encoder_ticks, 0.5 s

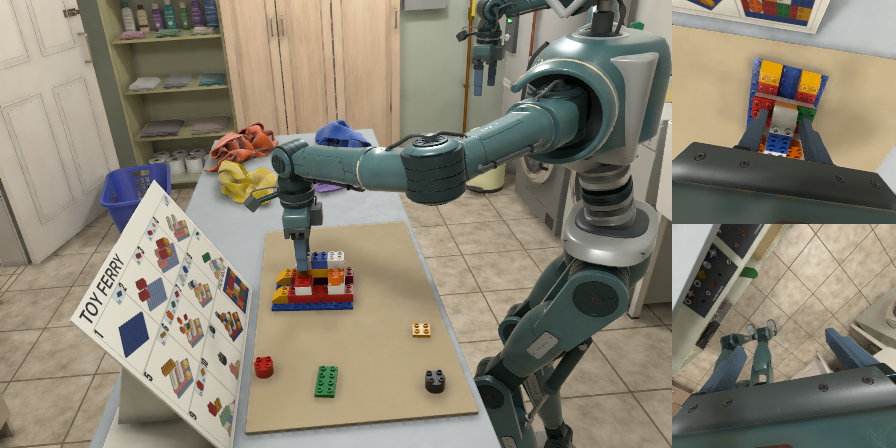R joints -12 118 19 122 -64 80 -142, 346 -333 249, 0 0 -100, 0 -100 0, 110. L joints 86 74 -95 88 -90 81 -136, 445 463 91, -1 -1 -100, 49 -87 0, 45. Torso joints 431. Base. Camera -108 1189 644, 48 -74 -47, -85 -52 -5
1910,3387,2269,3438,1319,2963,429,110,3023,2887,968,3055,1019,2975,504,45,431,0,0,2048

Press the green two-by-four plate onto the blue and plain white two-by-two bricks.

1910,3387,2269,3439,1319,2963,430,110,3052,2916,990,3069,1026,3024,523,45,431,0,0,2048
